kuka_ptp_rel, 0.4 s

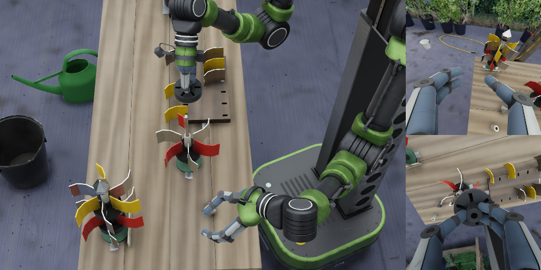R joints -7 13 122 32 -106 145, 502 -109 317, -1 0 -100, -50 -87 1, 17, tips 0 -18 145, 12 17 147, -12 16 146. L joints 28 13 104 69 -104 47, 623 303 323, 78 -28 -56, -34 -94 0, 40, tips 0 29 145, 12 -28 147, -12 -28 147. Torso joints 740. Base. Camera 873 844 1543, -23 -52 -82, -91 41 -1

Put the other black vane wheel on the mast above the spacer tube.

R: PTP_REL {A1 -4.26, A2 2.51, A3 -4.17, A4 -2.82, A5 3.15, A6 1.44}
R: GRIP(2.5)
L: GRIP(39.5)
